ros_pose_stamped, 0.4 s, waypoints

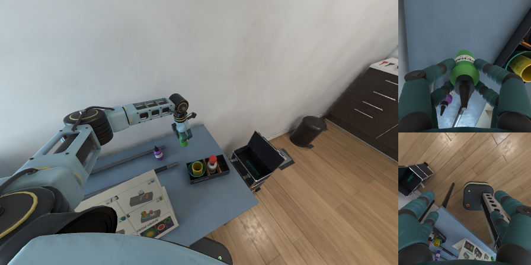R 220 -471 1194, 0 0 -100, -100 -6 0, 88, tips 19 -52 131, 19 52 131, -19 52 131, -19 -52 131. L 543 250 944, 1 0 -100, -54 -84 0, 25, tips 19 21 130, 19 -21 130, -19 -19 130, -19 19 130. Base. Head 18 48. Camera 127 24 1499, 64 21 -74, 31 -95 0
right_pose: {position: {x: 0.2195, y: -0.4711, z: 1.1943}, orientation: {x: -0.729, y: 0.684, z: 0.001, w: 0.002}}
right_gripper: {position: 0.0880}
right_thumb: {thumb_x: 0.0190, thumb_y: -0.0522, thumb_z: 0.1313}
right_index: {index_x: 0.0186, index_y: 0.0520, index_z: 0.1313}
right_middle: {middle_x: -0.0186, middle_y: 0.0518, middle_z: 0.1315}
right_ring: {ring_x: -0.0186, ring_y: -0.0521, ring_z: 0.1312}
left_pose: {position: {x: 0.5427, y: 0.2496, z: 0.9437}, orientation: {x: -0.959, y: 0.283, z: -0.003, w: 0.001}}
left_gripper: {position: 0.0254}
left_thumb: {thumb_x: 0.0186, thumb_y: 0.0208, thumb_z: 0.1300}
left_index: {index_x: 0.0186, index_y: -0.0209, index_z: 0.1302}
left_middle: {middle_x: -0.0186, middle_y: -0.0194, middle_z: 0.1300}
left_ring: {ring_x: -0.0186, ring_y: 0.0190, ring_z: 0.1296}
base: {forward: 0.0000, left: 0.0000, turn_left: 0.000}
head: {pan: 0.312, tilt: 0.839}

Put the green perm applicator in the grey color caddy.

right_pose: {position: {x: 0.2197, y: -0.4712, z: 1.1942}, orientation: {x: -0.730, y: 0.684, z: -0.006, w: 0.000}}
right_gripper: {position: 0.0877}
right_thumb: {thumb_x: 0.0190, thumb_y: -0.0512, thumb_z: 0.1312}
right_index: {index_x: 0.0186, index_y: 0.0515, index_z: 0.1312}
right_middle: {middle_x: -0.0186, middle_y: 0.0514, middle_z: 0.1314}
right_ring: {ring_x: -0.0186, ring_y: -0.0526, ring_z: 0.1311}
left_pose: {position: {x: 0.5357, y: 0.1457, z: 0.9947}, orientation: {x: -0.925, y: 0.379, z: 0.000, w: -0.001}}
left_gripper: {position: 0.0107}
left_thumb: {thumb_x: 0.0190, thumb_y: 0.0109, thumb_z: 0.1274}
left_index: {index_x: 0.0186, index_y: -0.0054, index_z: 0.1247}
left_middle: {middle_x: -0.0186, middle_y: -0.0054, middle_z: 0.1250}
left_ring: {ring_x: -0.0186, ring_y: 0.0067, ring_z: 0.1252}
base: {forward: 0.0001, left: 0.0000, turn_left: -0.001}
